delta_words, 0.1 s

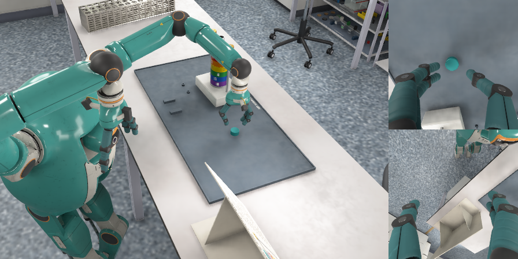R -184 741 793, 0 100 0, 33 0 94, 126, tips 0 -75 146, 12 74 147, -12 74 147. L 168 1036 1259, -1 100 0, -98 -1 -21, 50, tips 0 34 145, 12 -33 147, -12 -33 147. Base. Camera 1108, 1 65 76, 100 -1 0

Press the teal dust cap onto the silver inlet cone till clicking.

R right 0 L down 13 tipaway 0 open 1t500500500i500500500m500500500 B500500500
